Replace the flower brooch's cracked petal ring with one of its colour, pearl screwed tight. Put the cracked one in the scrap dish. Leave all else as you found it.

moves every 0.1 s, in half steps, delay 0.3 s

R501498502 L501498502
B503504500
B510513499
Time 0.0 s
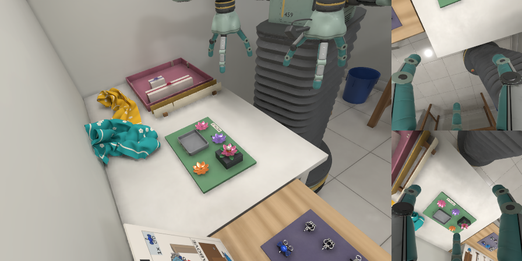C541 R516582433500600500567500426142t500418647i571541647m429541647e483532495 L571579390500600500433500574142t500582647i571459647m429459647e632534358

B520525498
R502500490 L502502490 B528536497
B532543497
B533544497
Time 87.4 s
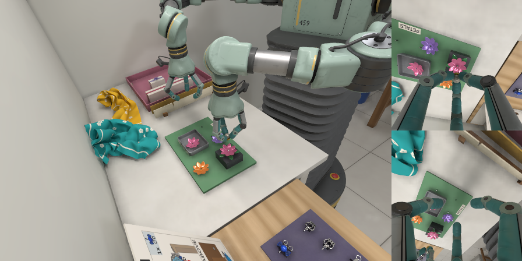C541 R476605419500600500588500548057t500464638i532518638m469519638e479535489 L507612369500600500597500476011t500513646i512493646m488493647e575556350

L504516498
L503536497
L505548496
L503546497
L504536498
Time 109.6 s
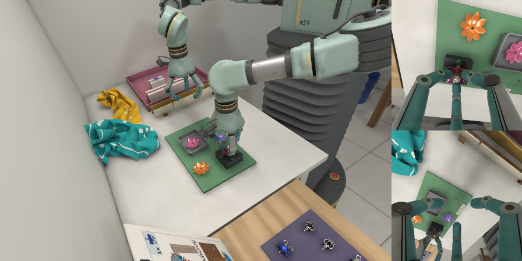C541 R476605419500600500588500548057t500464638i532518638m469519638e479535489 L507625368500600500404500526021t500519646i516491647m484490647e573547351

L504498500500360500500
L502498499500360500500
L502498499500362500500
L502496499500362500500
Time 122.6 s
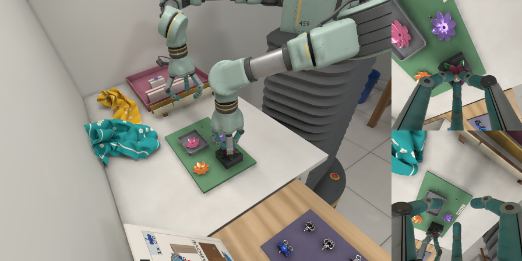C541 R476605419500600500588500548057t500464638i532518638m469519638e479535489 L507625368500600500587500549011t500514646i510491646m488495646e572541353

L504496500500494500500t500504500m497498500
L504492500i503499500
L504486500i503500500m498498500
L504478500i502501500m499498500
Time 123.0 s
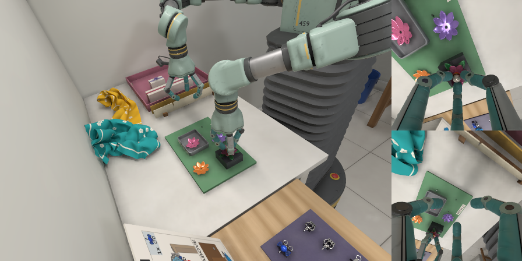C541 R476605419500600500588500548057t500464638i532518638m469519638e479535489 L507625368500600500585500553018t500518647i513489646m485494646e572541353

L503470501i502501500m499498500
L503462501i501501500
L503452501
L504456500m500499500
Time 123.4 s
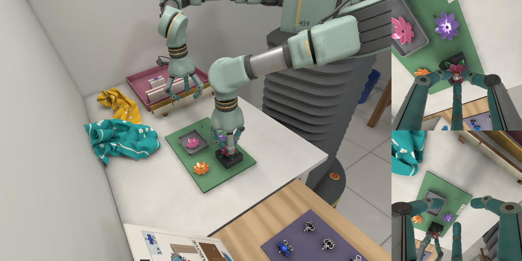C541 R476605419500600500588500548057t500464638i532518638m469519638e479535489 L507623368500600500584500554023t500519647i516489647m483492646e572540353

L504470500
hold
hold
hold
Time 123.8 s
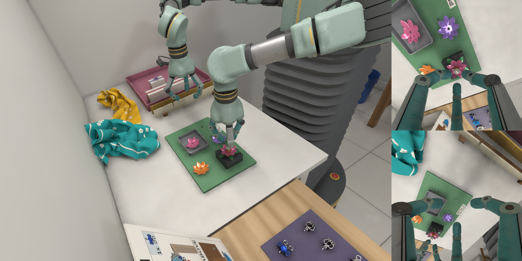C541 R476605419500600500588500548057t500464638i532518638m469519638e479535489 L507616368500600500584500554023t500519647i517490647m483490646e573536352

hold
L520476504500496500500t500509500i507496500m493496500e510496489
L535456511500490500500t500517500i515492500m486492500e526474480
L553432516500484500500t500524500i521488500m479488500e538456472
L564424520500482500500t500525500i523487500m477486500
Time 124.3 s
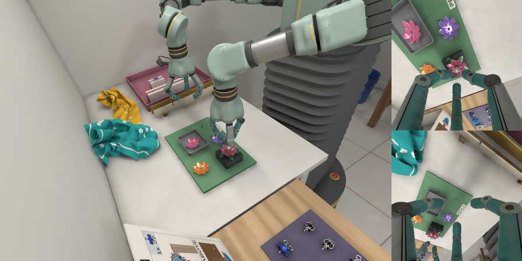C541 R476605419500600500588500548057t500464638i532518638m469519638e479535489 L507615368500600500584500554024t500520647i517490647m483490646e573535352

L564422522500482500500m483490500
L561426519500482500500
L551436517500484500500i504498500
L543446514500486500500
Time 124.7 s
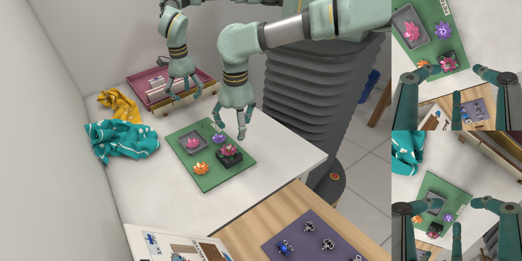C541 R476605419500600500588500548057t500464638i532518638m469519638e479535489 L515605371500600500579500561076t500547647i539477647m461477647e578528348

L533460510t500501500
L525472506501494497500
L517482503502496499500
L511488504
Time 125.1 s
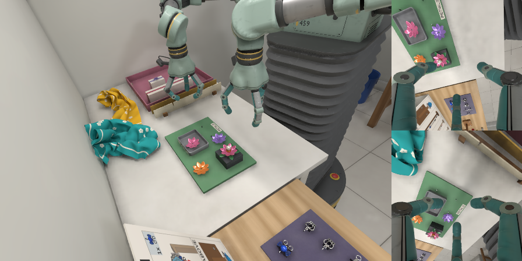C541 R476605419500600500588500548057t500464638i532518638m469519638e479535489 L523595373499600500574501568089t500552647i545474647m455474647e585520345

L507492501500498500500
hold
hold
hold
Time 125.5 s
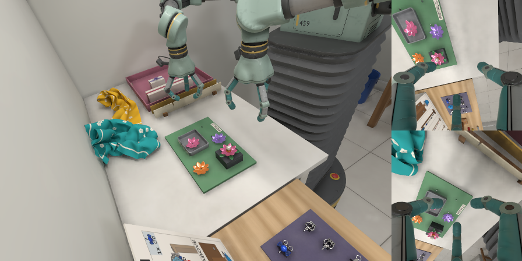C541 R476605419500600500588500548057t500464638i532518638m469519638e479535489 L525593374500600500572500569089t500553647i545474647m455474647e587518344

hold
hold
hold
hold
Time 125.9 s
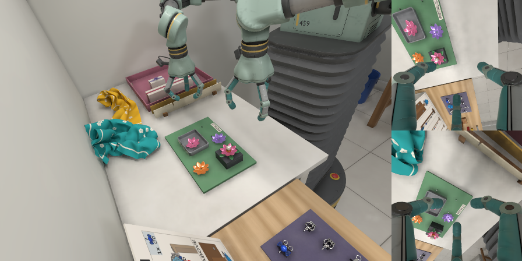C541 R476605419500600500588500548057t500464638i532518638m469519638e479535489 L525592374500600500572500570089t500553647i545474647m455474647e588517344

hold
hold
hold
hold
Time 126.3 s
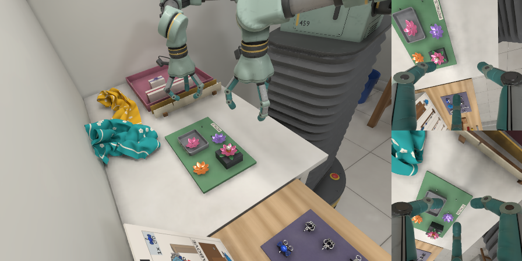C541 R476605419500600500588500548057t500464638i532518638m469519638e479535489 L525592374500600500572500570089t500553647i545474647m455474647e587517344

done
